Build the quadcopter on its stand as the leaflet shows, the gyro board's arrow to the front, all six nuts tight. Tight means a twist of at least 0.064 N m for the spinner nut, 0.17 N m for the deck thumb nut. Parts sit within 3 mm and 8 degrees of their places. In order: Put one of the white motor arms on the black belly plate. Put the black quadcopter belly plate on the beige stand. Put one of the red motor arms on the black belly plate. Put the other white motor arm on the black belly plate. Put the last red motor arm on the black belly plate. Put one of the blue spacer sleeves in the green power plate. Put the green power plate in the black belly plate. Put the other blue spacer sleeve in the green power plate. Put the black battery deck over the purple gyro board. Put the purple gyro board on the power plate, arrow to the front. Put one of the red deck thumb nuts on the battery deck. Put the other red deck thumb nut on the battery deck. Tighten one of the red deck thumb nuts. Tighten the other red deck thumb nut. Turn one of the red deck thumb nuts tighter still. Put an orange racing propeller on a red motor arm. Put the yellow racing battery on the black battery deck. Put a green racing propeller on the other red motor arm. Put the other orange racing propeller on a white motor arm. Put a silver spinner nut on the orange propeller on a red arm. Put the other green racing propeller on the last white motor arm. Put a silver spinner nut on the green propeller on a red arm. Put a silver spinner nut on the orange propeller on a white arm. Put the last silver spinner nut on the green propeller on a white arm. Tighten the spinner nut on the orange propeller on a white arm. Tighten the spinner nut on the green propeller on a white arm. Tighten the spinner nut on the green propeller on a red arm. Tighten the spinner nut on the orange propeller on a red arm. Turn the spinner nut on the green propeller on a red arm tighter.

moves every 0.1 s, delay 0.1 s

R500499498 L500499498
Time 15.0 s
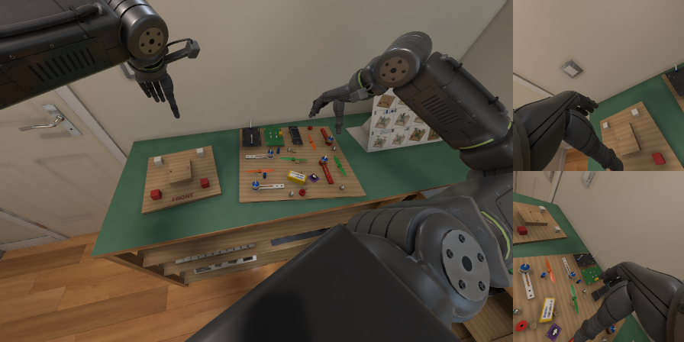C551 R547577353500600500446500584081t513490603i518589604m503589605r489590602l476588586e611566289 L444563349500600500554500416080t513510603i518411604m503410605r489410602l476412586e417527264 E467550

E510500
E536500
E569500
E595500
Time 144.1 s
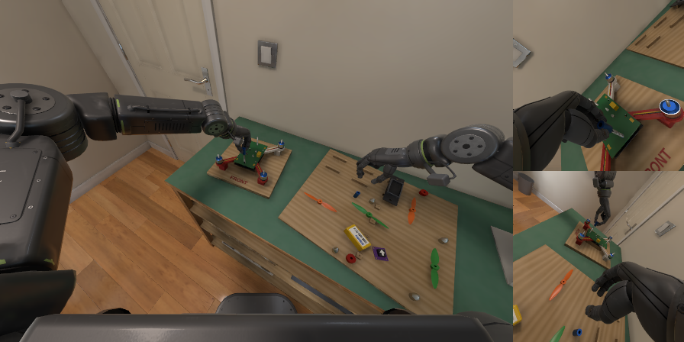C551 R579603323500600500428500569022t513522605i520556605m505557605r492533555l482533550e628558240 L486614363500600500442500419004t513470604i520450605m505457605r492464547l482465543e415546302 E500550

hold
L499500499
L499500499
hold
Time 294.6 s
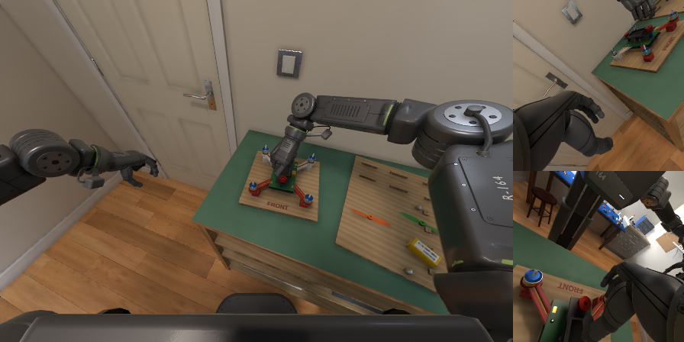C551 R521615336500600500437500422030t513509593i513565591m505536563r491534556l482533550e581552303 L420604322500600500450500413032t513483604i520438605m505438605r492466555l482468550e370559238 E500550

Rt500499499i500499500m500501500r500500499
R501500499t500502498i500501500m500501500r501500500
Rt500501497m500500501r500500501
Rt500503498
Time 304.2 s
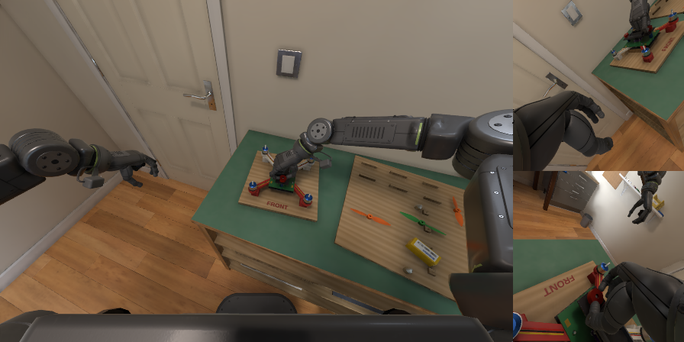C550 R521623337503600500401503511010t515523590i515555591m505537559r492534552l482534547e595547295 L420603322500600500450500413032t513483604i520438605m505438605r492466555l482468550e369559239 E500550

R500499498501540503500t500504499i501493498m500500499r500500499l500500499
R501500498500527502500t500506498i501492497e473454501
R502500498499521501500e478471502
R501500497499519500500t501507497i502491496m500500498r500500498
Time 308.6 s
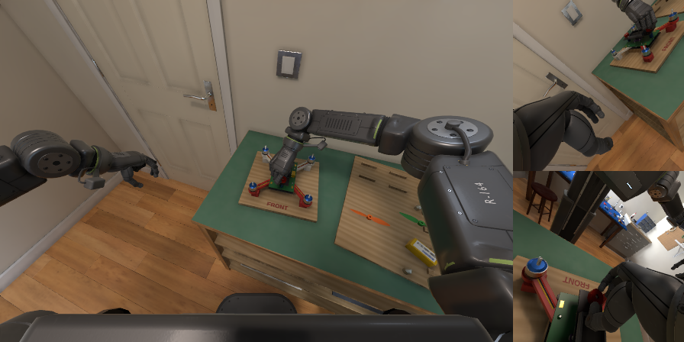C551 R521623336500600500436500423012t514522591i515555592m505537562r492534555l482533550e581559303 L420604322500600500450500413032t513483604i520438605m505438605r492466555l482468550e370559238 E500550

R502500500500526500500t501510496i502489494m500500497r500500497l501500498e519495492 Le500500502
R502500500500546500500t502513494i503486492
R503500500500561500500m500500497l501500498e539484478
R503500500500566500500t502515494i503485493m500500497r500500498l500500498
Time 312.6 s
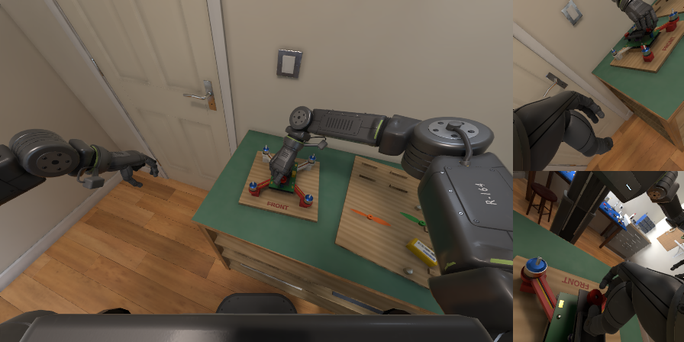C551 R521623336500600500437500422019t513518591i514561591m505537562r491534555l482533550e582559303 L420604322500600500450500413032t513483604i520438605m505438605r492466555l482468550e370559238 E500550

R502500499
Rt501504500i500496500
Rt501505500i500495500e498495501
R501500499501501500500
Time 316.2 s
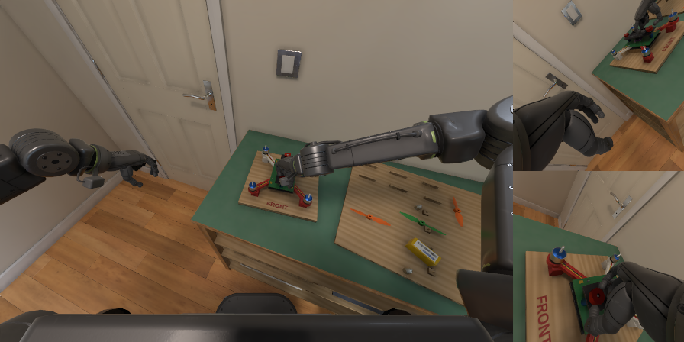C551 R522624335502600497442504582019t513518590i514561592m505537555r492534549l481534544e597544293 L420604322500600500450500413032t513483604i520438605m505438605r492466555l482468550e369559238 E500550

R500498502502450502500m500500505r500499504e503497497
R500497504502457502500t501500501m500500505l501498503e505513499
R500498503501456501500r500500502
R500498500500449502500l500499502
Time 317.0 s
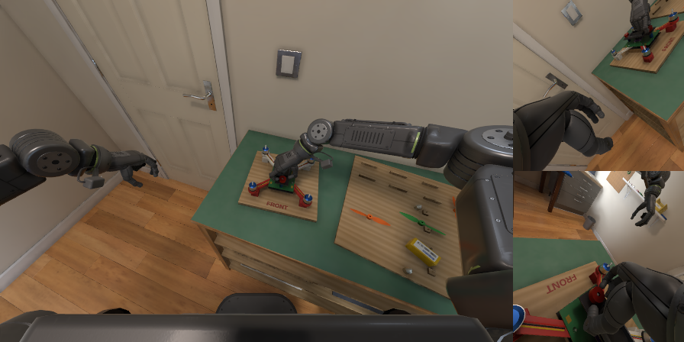C551 R522623336502600500406501466019t514517591i514561592m505537562r492533555l482532549e593559297 L420603322500600500450500413032t513483604i520438605m505438605r492466555l482468550e369559238 E500550

R498498497499440501500e453497524
R499499498500461500500
hold
hold
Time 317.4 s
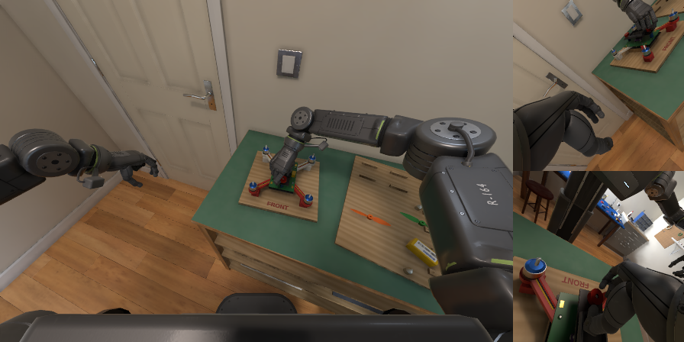C551 R521623336500600500437500422019t514517591i514561592m505537562r492533555l482533550e582559303 L420604322500600500450500413032t513483604i520438605m505438605r492466555l482468550e370559238 E500550

hold
R502499499
hold
Rt500502500i500498500
Rt500505500i500495500e498497501
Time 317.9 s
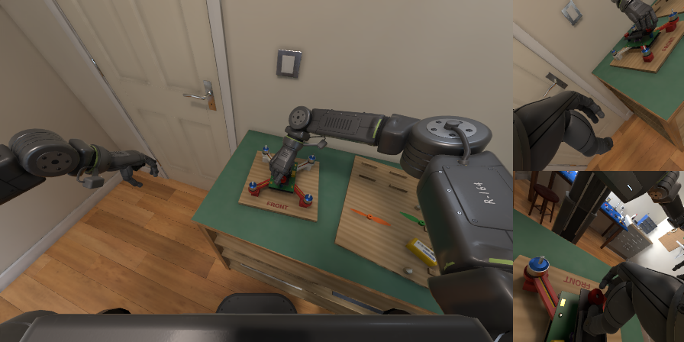C551 R521623336500600500437500422019t514518591i514561592m505537562r492533555l482533550e581559303 L420604322500600500450500413032t513483604i520438605m505438605r492466555l482468550e370559238 E500550

R501500498500501500500i500495500
Ri500495500e498493501 Le500499502
R501500499500502500500i501495500
Rt500502500i500499500
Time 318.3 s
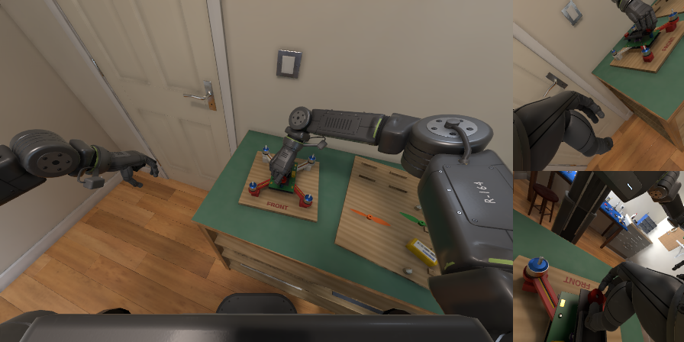C551 R521623336500600500436500423012t514522591i514556592m505537562r492533555l482533550e581557304 L420604322500600500450500413032t513483604i520438605m505438605r492466555l482468550e370559238 E500550

R501499499500503500500t500502499i501495498
R502500499500518500500t501508496i502490495m500500498r500500498l500500498
R502500500500537500500t502513494i503485492m500500497l501500498
R502499500501552500500r500500497e537492481
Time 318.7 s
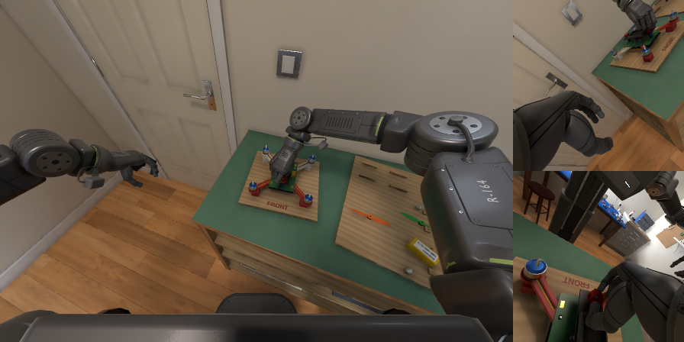C551 R521623336501600500427501431010t514523590i515554591m505537561r492533554l482533549e585556302 L420604322500600500450500413032t513483604i520438605m505438605r492466555l482468550e370559238 E500550

R503499500501558501500t502515493i502485492m500500497l501501498e537483478
R503499500500560501500r500500498l500500498
R503500499500560502500m500500497r500500498l500500498
R502499499500549502500i503484492r500500498l500500498
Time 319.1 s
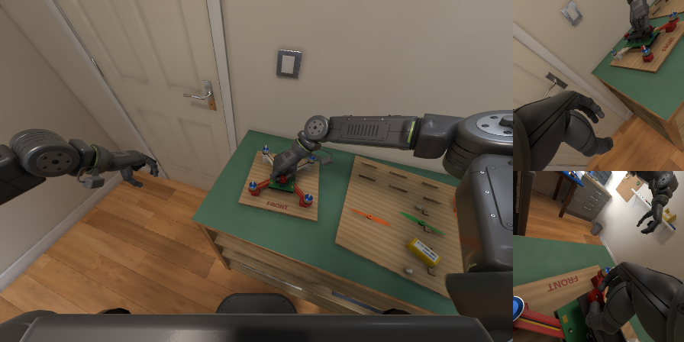C551 R521623337502600500400502493010t514523591i515554591m505537558r492533552l482533546e596549295 L420603322500600500450500413032t513483604i520438605m505438605r492466555l482468550e370559238 E500550

R502499498500536502500e503475493
R501499498500526501500m500500498r500500498l500500498
R501500498500522501500
R500500497500520500500
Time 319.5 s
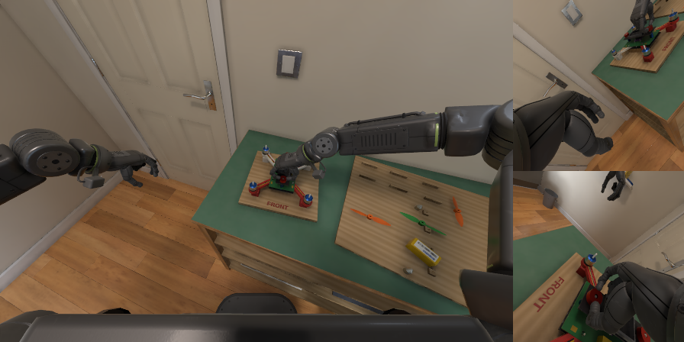C551 R522623336501600500407501536009t513523591i519553592m505537555r492533549l482533544e595539293 L420604322500600500450500413032t513483604i520438605m505438605r492466555l482468550e370559238 E500550

R501500497500520500500t503515493m500501498r499501499l500501499e474465503
R501500496499522499500
R500500496499525500500
R501500497500528500500
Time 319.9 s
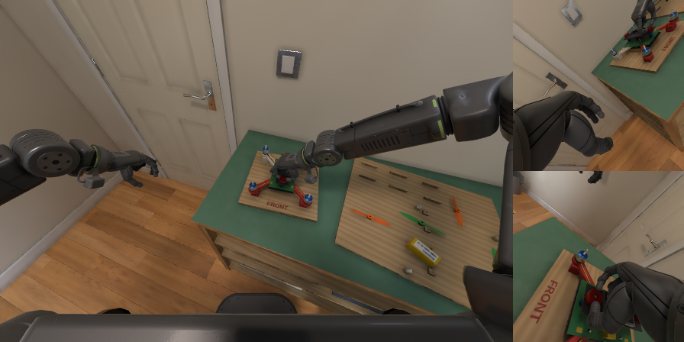C551 R522623336501600499419502558010t512523591i519554592m505538553r491534548l482534543e591532293 L420604322500600500450500413032t513483604i520438605m505438605r492466555l482468550e370559238 E500550

R501500498501530501500t506515493r500501499l500501499
R501500498501537500500e509529503
R501500498501547500500
R500500498501555500500e483519516
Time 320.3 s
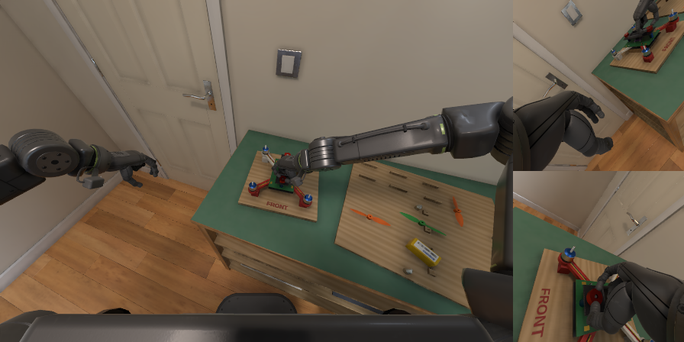C551 R522623336501600498447502585010t513524591i519554592m505538553r491535547l482535543e595543293 L420604322500600500450500413032t513483604i520438605m505438605r492466555l482468550e369559238 E500550

R500500498501559500500
R499500497501560500500e459502524
R499500497501560500500t505514493r500501500e444485524
R499500498501546499500t502506497i498492496e447477518
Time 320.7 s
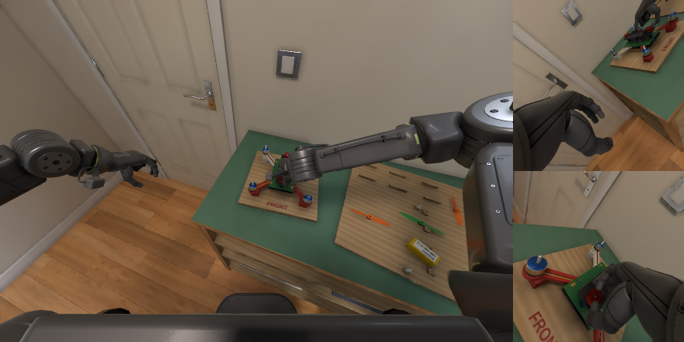C551 R522623336499600499514501599010t514523591i519554592m505538553r491535547l482535542e584544301 L420604322500600500450500413032t513483604i520438605m505438605r492466555l482468550e369559238 E500550

Rt500499500i501500500r500499500e464479509
R500500500501495499500i501501500r500499500
R501500500500468500500t500498500i501502500
R502500500500450500500t500497500i500502500e543511484
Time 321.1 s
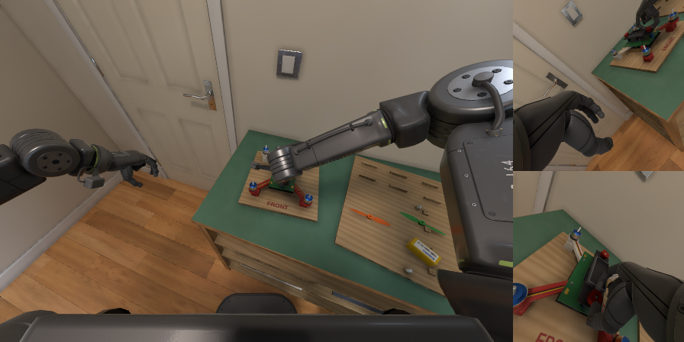C551 R522623336500600500536500593011t513523591i520555592m505538553r492535547l482535542e579538302 L420604322500600500450500413032t513483604i520438605m505438605r492466555l482468550e370559238 E500550

R502500499500442500500t500495500i500505500m500500501r500500501l500500501e555520478
R502500500500440500500t500494501i498506500m500499504r500498502l501498502e553523476
R501500500501439501500t500497500i497504500m500500505r500499505l500499503e542517477
R501499500501443501500i496502500m500500505l500498505e529512482
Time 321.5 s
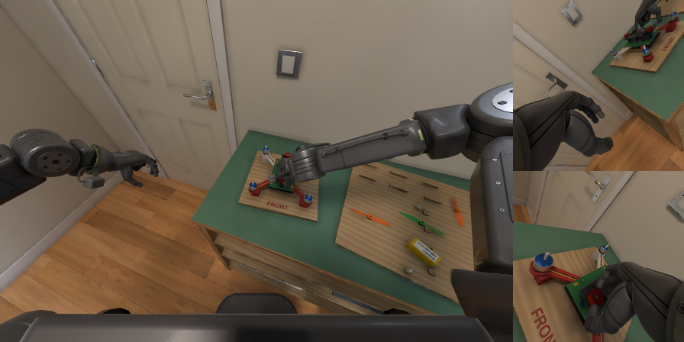C551 R522623336501600498469502595019t513517591i518560592m505537555r492533549l482534544e595544294 L420604322500600500450500413032t513483604i520438605m505438605r492466555l482468550e369559238 E500550

R500499499501447501500t500501499i497500499m500500505r500500503l500499504e515501489
R500498500500452501500m500499504r500500502l500500503e503491496
R500498502501456502500i498500499m500499503r500500502l501500501e502503499
R499497503501459502500i499500500l500500501e506526500
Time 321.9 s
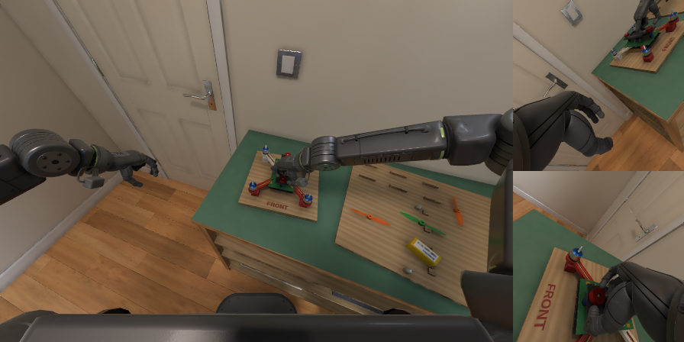C551 R522623335502600499419503559019t513517590i515561591m505537561r492533553l482533548e598544292 L420604322500600500450500413032t513483604i520438605m505438605r492466555l482468550e370559238 E500550

R499499501500459502500r500500502l500500501
R500499499500453501500l500500501
R500499498500446501500
R499499498500441502500r500501501
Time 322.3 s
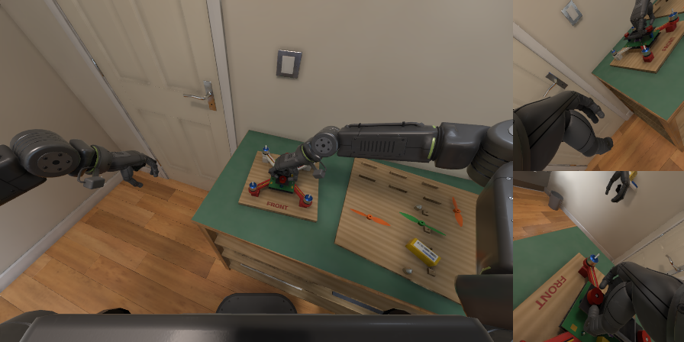C551 R522623336502600500400502502019t513517590i514561592m505536562r492533555l482533549e598557293 L420604322500600500450500413032t513483604i520438605m505438605r492466555l482468550e369559238 E500550

R499499498499439502500e465517523
R499499498499439501500e456505526
R499499498500442501500e452492526
R499499498500459500500
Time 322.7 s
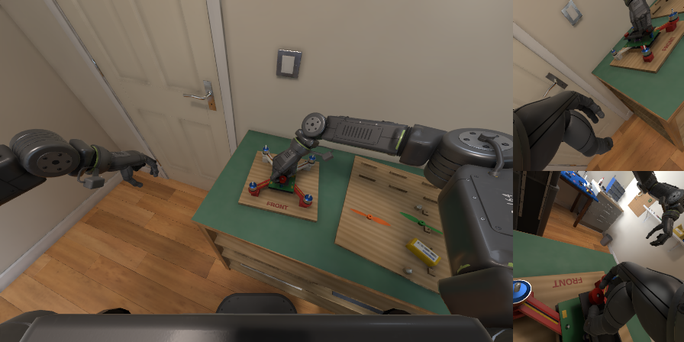C551 R521623336500600500419500442019t513517590i514561592m505536562r492534556l482533550e586561301 L420604322500600500450500413032t513483604i520438605m505438605r492466555l482468550e370559238 E500550

hold
hold
hold
hold
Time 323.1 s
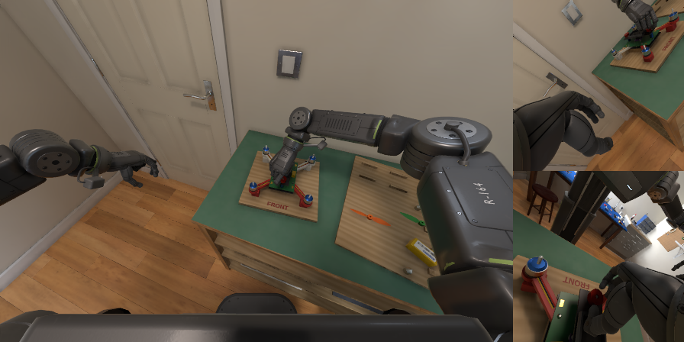C551 R521623336500600500437500422019t513517590i514561592m505536562r492534556l482533550e581559303 L420604322500600500450500413032t513483604i520438605m505438605r492466555l482468550e370559238 E500550

hold
hold
Rt501505500i500495500e498496501
R501499499501501500500
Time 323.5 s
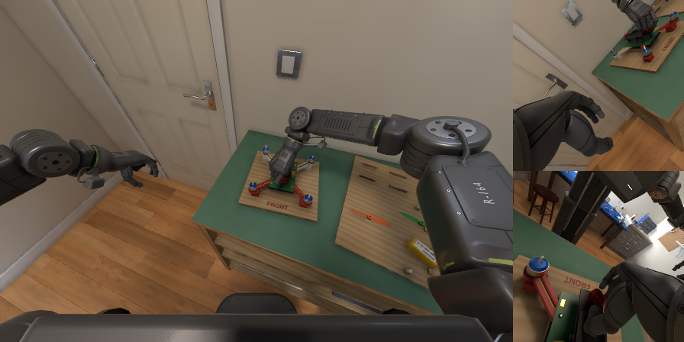C551 R521623336500600500437500422018t513517590i514561592m505536562r492534556l482533550e581559303 L420604322500600500450500413032t513483604i520438605m505438605r492466555l482468550e370559238 E500550

Ri501495500e498492501 Le500500502
R501499499500502500500i501495500
R501500499500502500500t500502500i500500499
R501500499500505500500t500500499i500497498r500500499
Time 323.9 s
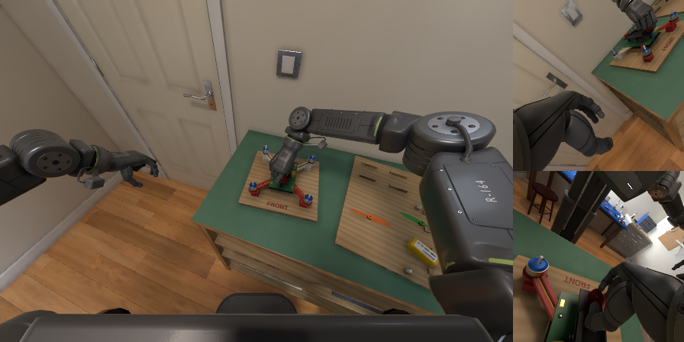C551 R521623336500600500436500423012t514522590i515556592m505536562r492534556l482533550e581556304 L420604322500600500450500413032t513483604i520438605m505438605r492466555l482468550e370559238 E500550

R502500500500521500500t500506498i501491496m500500498r500500497l501500499
R502500500500540500500i501492497m500500497l501500498
R503499500500554500500t501504499i501494499e539490479
R503500500500559501500t501505498i501494498m500500497r500500498l500500498
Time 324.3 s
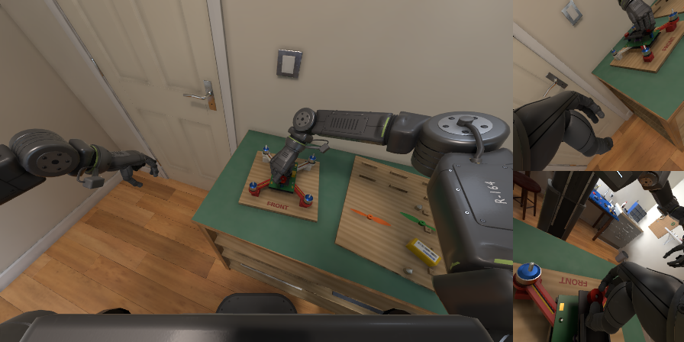C551 R521623336501600500416501445011t513522590i515555591m505536560r492534553l482533548e589555300 L420604322500600500450500413032t513483604i520438605m505438605r492466555l482468550e370559238 E500550

R503500500500560501500r500500498e528474480
R503500499501558501500t501505498i501492497
R502500498501547502500t501506498r500501498l500501499e509469488
R501500498500534502500i502491497m500501499l500501499
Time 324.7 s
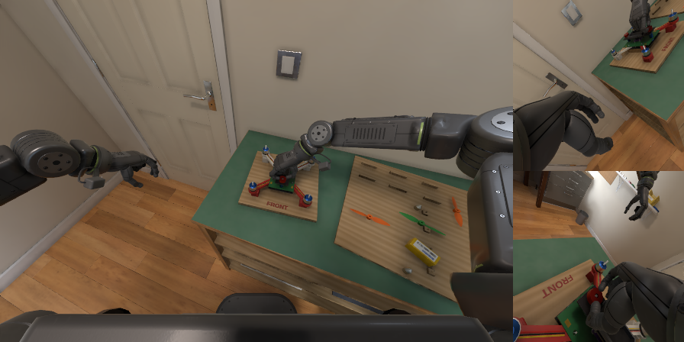C551 R521623337502600500401502513010t513523589i514555591m505536557r492534551l482533547e596545294 L420604322500600500450500413032t513483604i520438605m505438605r492466555l482468550e370559238 E500550

R500500498500524501500t502506498e494477498
R500500498500521500500
R500501498500520500500
R501501497500519500500e476468503
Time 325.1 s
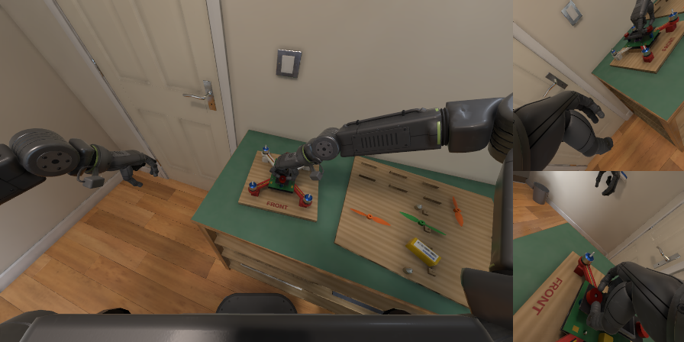C551 R521623337501600500411501546010t513523590i515555592m505537556r492535550l482534546e591534294 L420603322500600500450500413032t513483604i520438605m505438605r492466555l482468550e369559238 E500550

R500501496499522500500e501499499
R500501497499528500500e525533496
R501501498500533501500e532550495
R502501499502539500500
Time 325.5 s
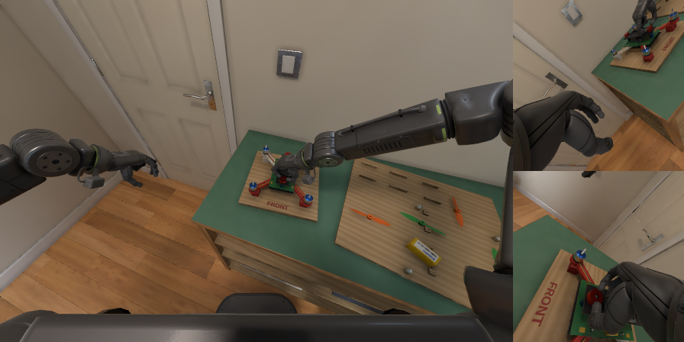C551 R522623336501600498429502570010t512524590i515555592m505537556r492535550l482534546e595538292 L420604322500600500450500413032t513483604i520438605m505438605r492466555l482468550e369559238 E500550

R501501499502547500500
R500501499501554500500t504507498i501490496m500500499r500500499l500500499
R500501499501559500500e475514520
R500501499501560500500t504509497i501489495e459499525
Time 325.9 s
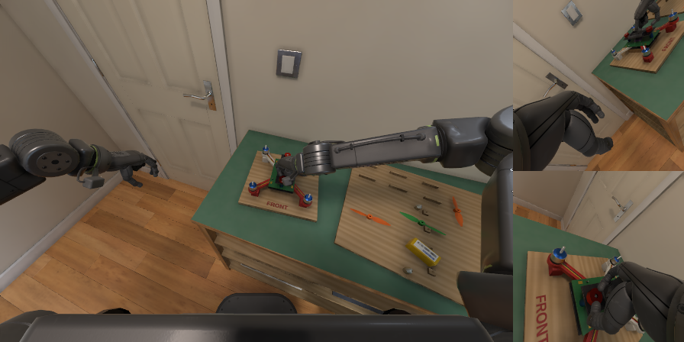C550 R522623336500600498472502596010t513523590i515555592m505537556r492535550l482534545e594549296 L420603322500600500450500413032t513483604i520438605m505438605r492466555l482468550e370559239 E500550

R499502498501561500500e444481527
R499501499501553499500t502506498i501493497e441471522
R499501499501534499500t500501500i501499500e455474513
R500501500501508499500t500499500i501501500
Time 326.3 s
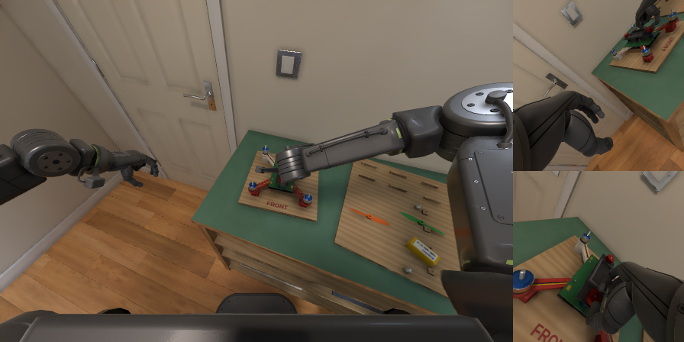C550 R522623336499600499538501592010t513523590i515554591m505537556r492535549l482534545e577541303 L420604322500600500450500413032t513483604i520438605m505438605r492466555l482468550e370559239 E500550

R501501501501478499500t500498500i500502500e507488494
R501501501500456499500t501497500i500502500e530497487
R501501500500444500500t500497500i499503500e548514481
R502501499500440500500t499495501i499505500m500500502r500500502l500500501e554522477
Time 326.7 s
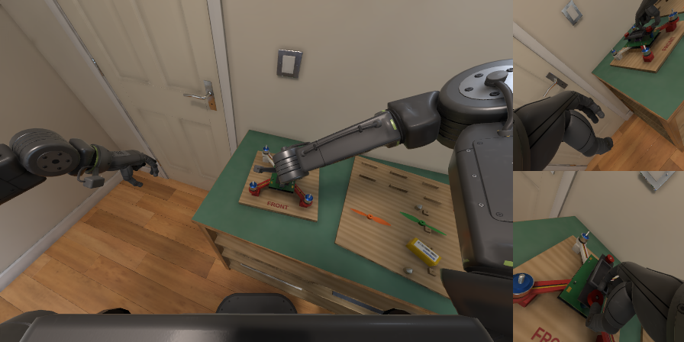C551 R522623336500600499513501599014t514521590i515557592m505537556r492535549l482534545e585540300 L420604322500600500450500413032t513483604i520438605m505438605r492466555l482468550e370559238 E500550

R502500499501439501500t500496500m500499504r500500503e548521476
R502499499501440501500t501498500m500500505e536514479
R501499500501445501500t501500500m500500504r500500503l500500501e523508485
R500498500500449501500m500500503l501498503e509498493
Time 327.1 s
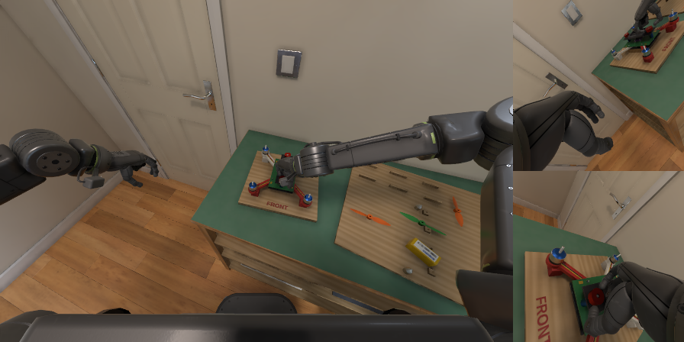C551 R522624336502600498445502583020t514517590i514561592m505537560r492535552l482534546e598545292 L420604322500600500450500413032t513483604i520438605m505438605r492466555l482468550e369559238 E500550

R500498502501453501500t500501500e503502498
R499498503501456502500r500500502e506520499
R499498502501457502500l500500501
R500499500500453502500r500499501l500500501
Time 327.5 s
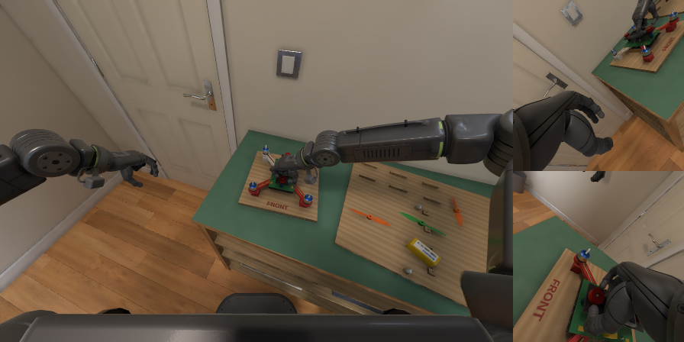C551 R522624336502600500409502541019t514518590i514561592m505537562r492534555l482532549e600550292 L420604322500600500450500413032t513483604i520438605m505438605r492466555l482468550e370559238 E500550

R500499498500447502500
R499499497499442502500
R498499497499439501500e468519521
R498499498500438501500e457507526
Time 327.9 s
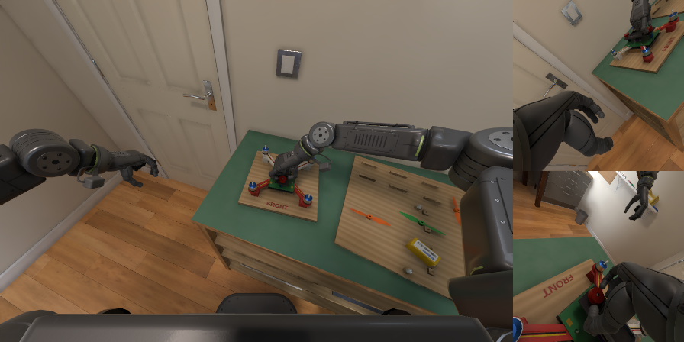C551 R521623336501600500402501479018t514518590i514561592m505537562r492534555l482532549e594561296 L420604322500600500450500413032t513483604i520438605m505438605r492466555l482468550e369559238 E500550

R499499498500440501500e451495526 Le500498501
R499498499500456500500e459490521
R500499499500475500500
hold
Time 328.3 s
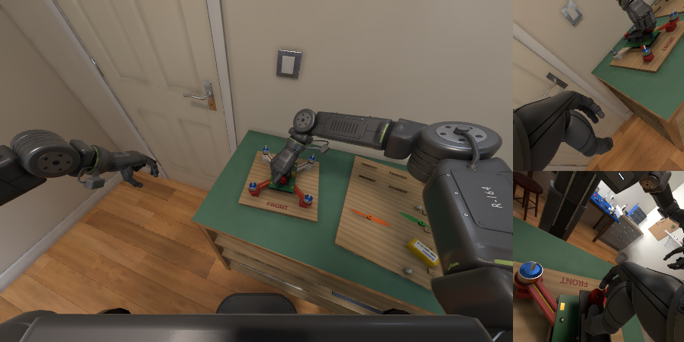C551 R521623336499600500434499425018t514518590i514561592m505537562r492534555l482532549e582559303 L420604322500600500450500413032t513483604i520438605m505438605r492466555l482468550e370559238 E500550

hold
hold
R502499499501501499500t500501500i500498500
Rt500505500i500495500e499495501
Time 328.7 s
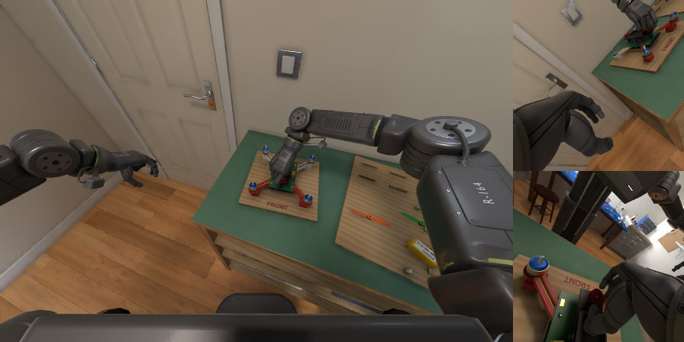C551 R521623336500600500437500422018t514518590i514561592m505537562r492534555l482532549e581559304 L420604322500600500450500413032t513483604i520438605m505438605r492466555l482468550e370559238 E500550

R501499499500502499500
R501500499500502500500t501504500i501495500e497492501 Le500499502
R501500499500502500500i501495500
R501500499500505500500i500499500
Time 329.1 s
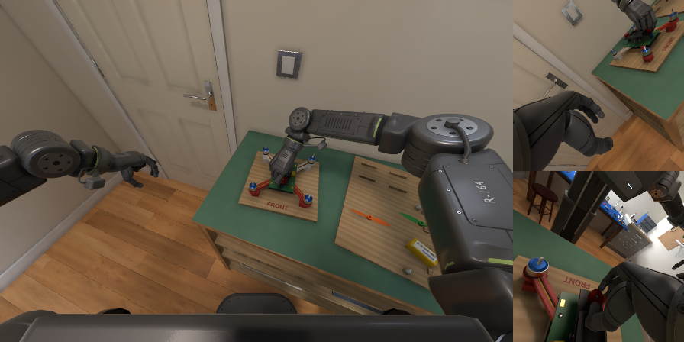C551 R521623336500600500436500424011t514523590i515556592m505537562r492534555l482532549e581557304 L420604322500600500450500413032t513483604i520438605m505438605r492466555l482468550e370559238 E500550

R502500499500522500500t500499500i500498499
R502500500500541500500t500506497i501492496m500500498r500500498l500501499
R503500500500554500500t501512495i503487493m500500497l500500498
R503499500501560500500t501513495i503486493r500500497l501500498e538485477
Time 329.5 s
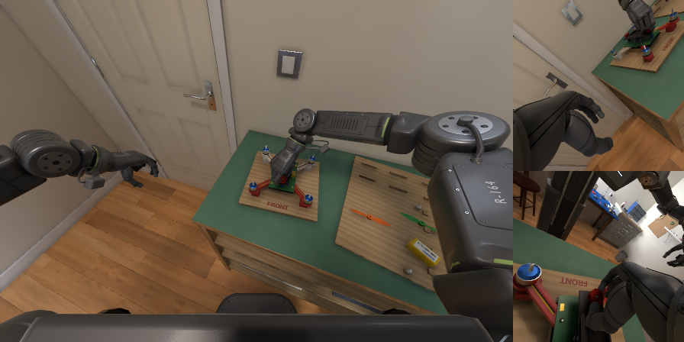C551 R521624336502600500411501454010t514523590i515555591m505537560r492534554l482533548e589555300 L420604322500600500450500413032t513483604i520438605m505438605r492466555l482468550e370559238 E500550

R503499500501561501500t502514494i503484492m500500497l501500498e529473479
R503500499501560501500r500500498l501501498e519469483
R502499498500548502500i500484492m500500497r500500498l500500498
R501500497500535502500r500500498l500500498e500473494
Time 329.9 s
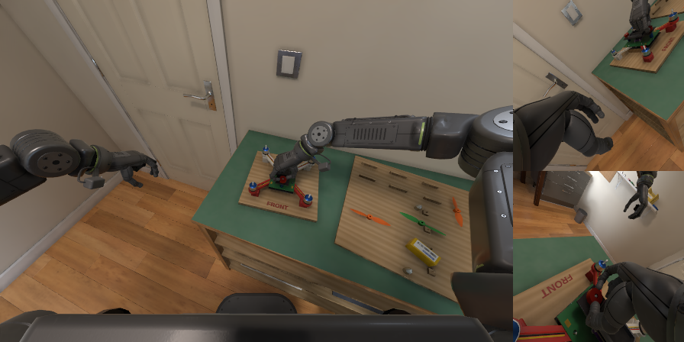C551 R522623337503600500401502515010t513523590i522555591m506537558r492534552l483533546e596545294 L420604322500600500450500413032t513483604i520438605m505438605r492466555l482468550e370559238 E500550

R501500497500526502500
R501500499500523501500t504515493m500500498r500500498l500501498
R501500498500521500500e471460504
R500501496499524499500
